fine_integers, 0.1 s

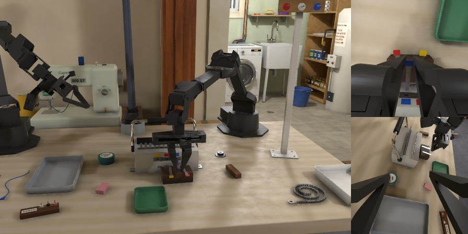R 331 -165 211, 8 73 -68, 95 14 27, 66. L 479 96 53, 6 0 -100, -7 -100 0, 11. Camera 1313 -89 470, -94 19 -30, 20 98 1
33060,-16513,21081,-15584,-20193,-9580,6600,47883,9629,5259,-31370,1140,-974,1083

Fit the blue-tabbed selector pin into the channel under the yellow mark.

33063,-16517,21087,-15584,-20202,-9585,6600,48334,9573,5337,-31382,1128,-948,82
